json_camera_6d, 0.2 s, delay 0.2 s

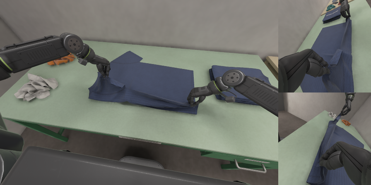R 276 62 566, -3 75 66, -94 -24 23, 0, tips 13 34 105, 19 42 106, 3 43 105, -11 38 102, -24 40 92. L -174 -89 572, -3 73 69, -82 38 -43, 0, tips 13 -33 105, 19 -45 106, 1 -44 106, -11 -38 102, -23 -39 92. Base. Head 9 54. Camera 1379, 0 -58 -81
{"right": {"position": [0.276, 0.062, 0.566], "rotation": [-0.330, 0.620, -0.712, -0.943, -0.241, 0.227], "gripper": 0.000, "thumb": [0.013, 0.034, 0.105], "index": [0.019, 0.042, 0.106], "middle": [0.003, 0.043, 0.105], "ring": [-0.011, 0.038, 0.102], "little": [-0.024, 0.040, 0.092]}, "left": {"position": [-0.174, -0.089, 0.572], "rotation": [0.571, 0.574, -0.587, -0.821, 0.377, -0.430], "gripper": 0.000, "thumb": [0.013, -0.033, 0.105], "index": [0.019, -0.045, 0.106], "middle": [0.001, -0.044, 0.106], "ring": [-0.011, -0.038, 0.102], "little": [-0.023, -0.039, 0.092]}, "base": [0.000, 0.000, 0.000], "head": [0.150, 0.948]}

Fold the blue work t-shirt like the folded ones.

{"right": {"position": [0.281, 0.052, 0.585], "rotation": [-0.351, 0.549, -0.759, -0.936, -0.241, 0.259], "gripper": 0.000, "thumb": [0.019, 0.072, 0.080], "index": [0.014, 0.018, 0.092], "middle": [0.004, 0.032, 0.099], "ring": [-0.010, 0.039, 0.103], "little": [-0.023, 0.040, 0.092]}, "left": {"position": [-0.161, -0.109, 0.622], "rotation": [0.595, 0.537, -0.598, -0.803, 0.367, -0.469], "gripper": 0.000, "thumb": [0.018, -0.074, 0.079], "index": [0.015, -0.020, 0.093], "middle": [0.004, -0.033, 0.100], "ring": [-0.010, -0.038, 0.102], "little": [-0.023, -0.040, 0.092]}, "base": [0.000, 0.000, 0.000], "head": [0.150, 0.948]}
